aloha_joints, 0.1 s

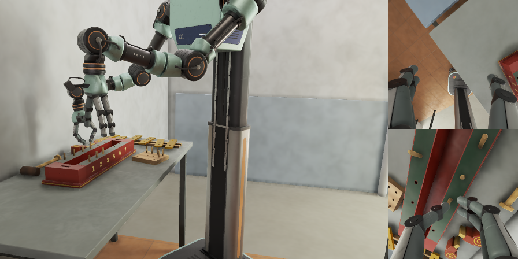R joints 11 26 67 29 -89 14, 420 -421 877, -14 9 -99, 89 -41 -17, 13, tips 0 -16 145, 12 15 147, -12 15 146. L joints 38 -10 67 -8 -105 94, 599 156 1055, 0 0 -100, 0 -100 0, 126, tips 0 75 145, 12 -74 147, -12 -74 147. Torso joints 916. Base. Camera 923 969 1222, -63 -75 -20, -77 64 2
[0.664, -0.177, 1.169, -0.144, -1.838, 1.643, 1.00, 0.000, 0.075, 0.145, 0.012, -0.074, 0.147, -0.012, -0.074, 0.147, 0.194, 0.451, 1.163, 0.514, -1.555, 0.252, 0.11, 0.000, -0.016, 0.145, 0.012, 0.015, 0.147, -0.012, 0.015, 0.146, 0.916, 0.000, 0.000, 0.000]

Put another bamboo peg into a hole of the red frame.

[0.670, -0.179, 1.159, -0.147, -1.836, 1.645, 1.00, 0.000, 0.075, 0.145, 0.012, -0.074, 0.147, -0.012, -0.074, 0.147, 0.186, 0.441, 1.135, 0.504, -1.517, 0.244, 0.16, 0.000, -0.022, 0.149, 0.012, 0.015, 0.147, -0.012, 0.014, 0.146, 0.915, 0.000, 0.000, 0.000]
